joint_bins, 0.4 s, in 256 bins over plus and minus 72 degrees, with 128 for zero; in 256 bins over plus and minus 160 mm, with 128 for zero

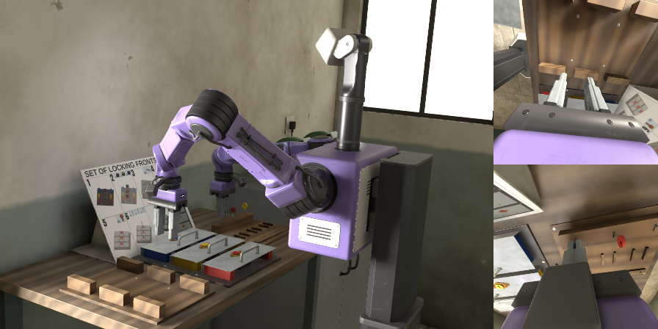R joints 89 45 83 73 -59 -98 60, 603 -305 64, 0 0 -100, -3 -100 0, 3. L joints 149 41 27 116 -36 -73 -30, 450 240 158, 0 0 -100, 100 -5 0, 36. Torso joints 741. Base. Camera -502 1572 667, 47 -86 -19, -87 -48 6

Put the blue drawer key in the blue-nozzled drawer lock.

141 126 130 129 142 110 139 1 128 128 128 128 128 128 128 97 129 128 128 128
